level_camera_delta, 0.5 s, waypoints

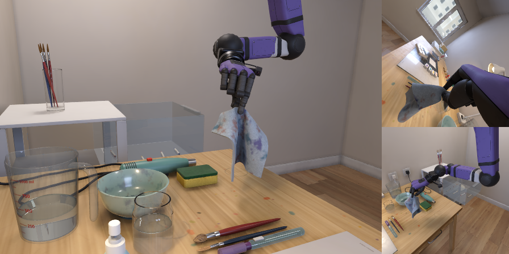R 110 120 669, -15 90 -42, 17 -39 -90, 0, tips 10 47 120, 16 62 122, 6 37 76, -8 29 63, -17 31 56. Camera 327, 0 23 97, 100 -2 0

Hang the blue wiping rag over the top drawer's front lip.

R408464560496540501501t509530483i506470487m500499500r499499498l501500501
